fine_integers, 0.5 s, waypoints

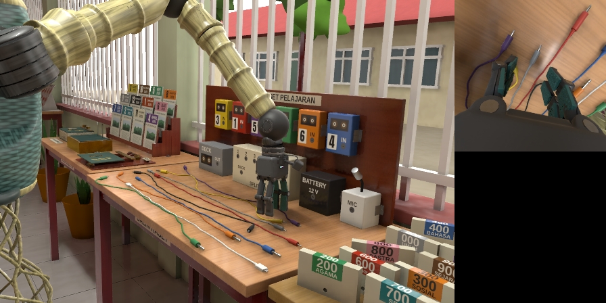R 621 -507 60, 0 -5 -100, -100 3 0, 58. Base. Camera -325 -1123 425, 76 63 -18, 64 -76 3
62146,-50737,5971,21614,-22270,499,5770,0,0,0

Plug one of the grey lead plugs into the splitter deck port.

62159,-51593,1590,19550,-24451,10,1973,2,0,0
